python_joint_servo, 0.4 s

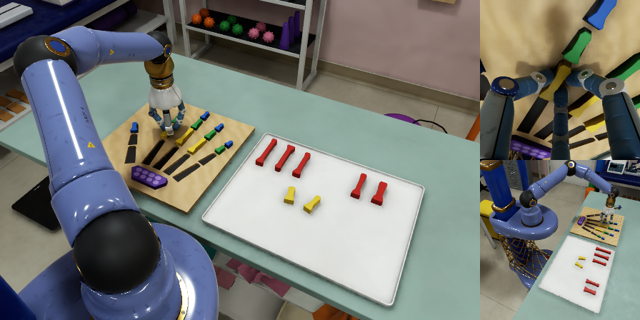R joints -63 66 -56 79 57 65 81, 533 294 29, 0 0 -100, 13 -99 0, 15, tips 0 -17 147, 13 9 146, -12 8 145. Torso joints 499. Base. Camera -113 -287 741, 62 34 -71, 48 -88 -1
arm.servo_j([-1.096, 1.148, -0.974, 1.377, 0.990, 1.133, 1.421])
arm.gripper.move(0.015)
arm.move_thumb(0.000, -0.017, 0.147)
arm.move_index(0.013, 0.009, 0.146)
arm.move_middle(-0.012, 0.008, 0.145)
torso.move(0.499)
base.move(0.000, 0.000, 0.000)

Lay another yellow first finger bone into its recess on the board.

arm.servo_j([-1.096, 1.150, -0.974, 1.375, 0.990, 1.133, 1.423])
arm.gripper.move(0.022)
arm.move_thumb(0.000, -0.020, 0.147)
arm.move_index(0.016, 0.010, 0.146)
arm.move_middle(-0.015, 0.010, 0.145)
